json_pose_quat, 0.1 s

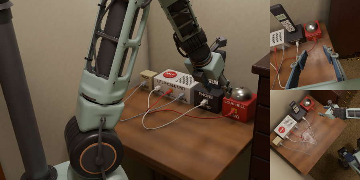R 531 214 186, 54 22 -81, 37 -93 -1, 60. Camera -122 -553 707, 37 81 -46, 89 -45 -7
{"arm": {"position": [0.531, 0.214, 0.186], "rotation": [0.062, -0.935, -0.177, -0.300], "gripper": 0.060}}

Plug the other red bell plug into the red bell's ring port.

{"done": true}
